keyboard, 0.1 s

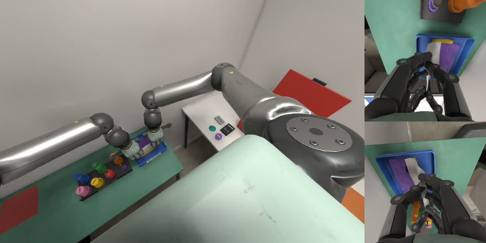R -152 673 332, -12 99 -1, 57 6 -82, 0, tips 0 -8 145, 23 -5 144, 0 7 149, -23 0 145. L -240 677 267, 6 99 10, -58 -5 82, 0, tips 0 8 146, 23 5 145, 0 -9 149, -23 2 145. Base. Camera 809, 0 82 57, 100 0 0

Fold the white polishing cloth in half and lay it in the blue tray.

R> d3 f3 s3 l1 L> d3 f4 s3
